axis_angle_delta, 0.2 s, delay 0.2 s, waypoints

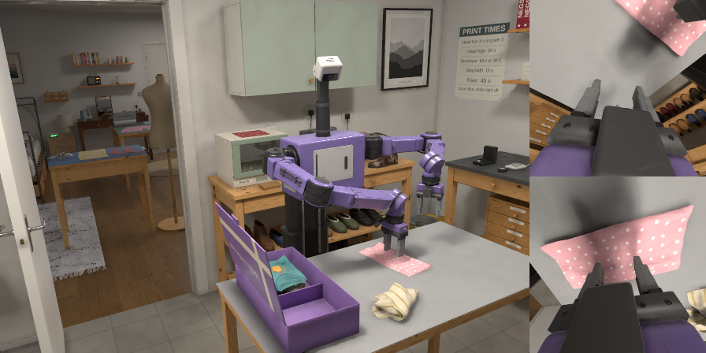R 389 104 41, 0 0 -100, 100 8 0, 55. L 384 287 162, 0 0 -100, -87 -50 0, 60. Base. Camera 1524 -966 786, -87 40 -27, 43 90 -5

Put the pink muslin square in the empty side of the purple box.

right position: 0.0 0.0 -2.4; rotation: 0.07 -0.12 0.99 1.4
left position: 0.0 0.0 0.0; rotation: 0.13 -0.27 0.96 0.4
base: 0.0 0.0 -0.1
